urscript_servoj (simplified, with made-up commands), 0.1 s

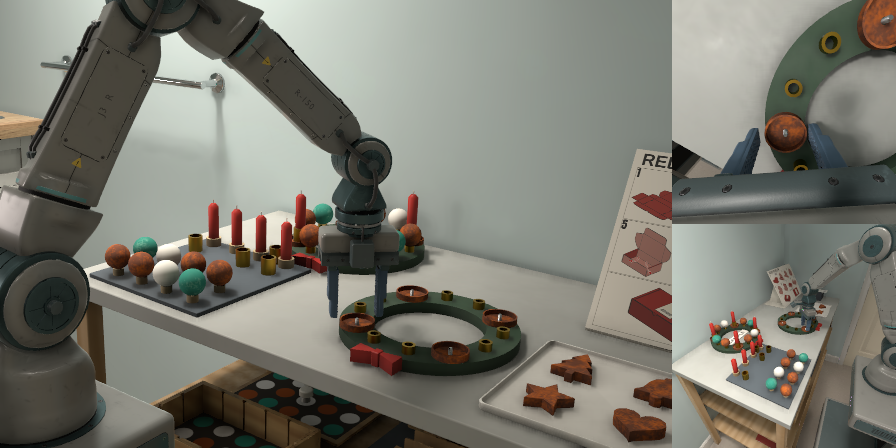R joints 6 23 -22 112 12 46 -78, 473 -191 45, 1 0 -100, 67 -74 1, 56. Torso joints 394. Base. Camera -449 -787 491, 79 55 -28, 58 -82 3
servoj([0.1117, 0.3994, -0.3890, 1.9625, 0.2039, 0.8085, -1.3532])
rq_move(125)
set_torso([0.394])
set_base([0.000, 0.000, 0.0000])

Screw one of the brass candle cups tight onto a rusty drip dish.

servoj([0.0044, 0.3719, -0.4029, 1.9434, 0.1872, 0.8540, -1.1490])
rq_move(136)
set_base([0.000, 0.000, -0.0001])
